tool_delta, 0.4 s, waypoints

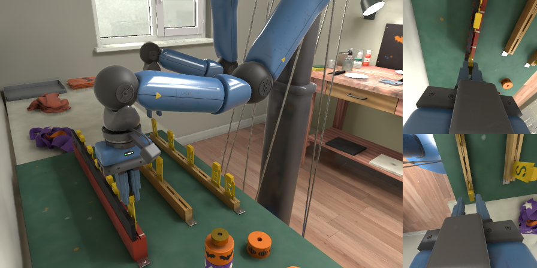R -177 397 1033, 0 100 0, -83 0 -56, 29. L -143 362 479, 0 100 0, 83 0 56, 11. Base. Camera 515, 0 42 91, 100 -1 0

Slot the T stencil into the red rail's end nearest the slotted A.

R500500512 L501500515500500500489 B500500500
